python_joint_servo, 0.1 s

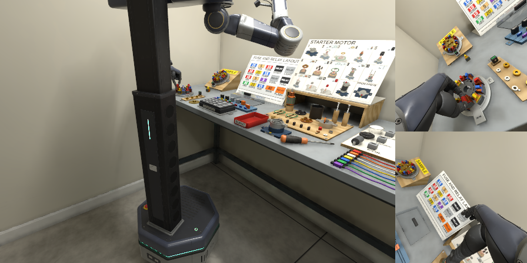R joints 73 77 -49 103 70 -98 17, 463 -372 1237, 0 0 -100, 100 0 0, 96, tips 15 -12 123, 21 106 124, 4 106 125, -13 107 122, -28 104 102. L joints 61 3 -37 107 31 -80 -43, 437 266 942, 7 -2 -100, -92 38 -7, 2, tips 15 -36 125, 16 -60 125, 6 -45 63, -10 -42 56, -22 -42 51. Torso joints 701. Base. Camera -862 -655 1267, 79 46 -40, 50 -87 -1
right.servo_j([1.266, 1.344, -0.851, 1.794, 1.227, -1.703, 0.295])
right.gripper.move(0.096)
right.move_thumb(0.015, -0.012, 0.123)
right.move_index(0.021, 0.106, 0.124)
right.move_middle(0.004, 0.106, 0.125)
right.move_ring(-0.013, 0.107, 0.122)
right.move_little(-0.028, 0.104, 0.102)
left.servo_j([1.071, 0.058, -0.641, 1.872, 0.536, -1.395, -0.759])
left.gripper.move(0.002)
left.move_thumb(0.015, -0.036, 0.125)
left.move_index(0.016, -0.060, 0.125)
left.move_middle(0.006, -0.045, 0.063)
left.move_ring(-0.010, -0.042, 0.056)
left.move_little(-0.022, -0.042, 0.051)
torso.move(0.701)
base.move(0.000, 0.000, 0.000)

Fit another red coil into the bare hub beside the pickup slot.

right.servo_j([1.267, 1.344, -0.851, 1.795, 1.228, -1.704, 0.295])
left.servo_j([1.069, 0.060, -0.642, 1.870, 0.538, -1.397, -0.759])
left.gripper.move(0.000)
left.move_thumb(0.016, -0.046, 0.122)
left.move_index(0.017, -0.051, 0.122)
left.move_ring(-0.010, -0.043, 0.056)
